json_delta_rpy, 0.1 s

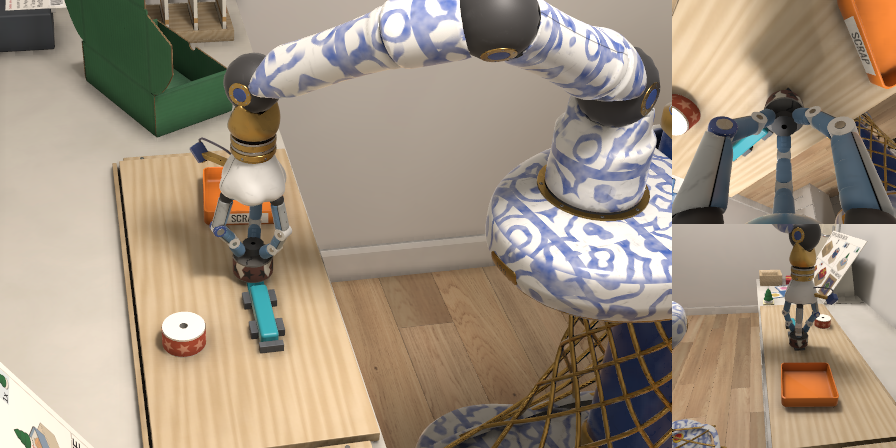R 531 -133 76, 0 0 -100, -100 -2 0, 24, tips 0 -20 146, 18 9 147, -17 10 147. Base. Camera 1024 992 1019, -39 -70 -59, -89 45 5

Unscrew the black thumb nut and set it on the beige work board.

{"arm": {"position": {"x": 0.4, "y": -0.3, "z": -0.3}, "rotation": {"roll": 0.0, "pitch": 0.0, "yaw": 2.7}, "grip": 0.06}}
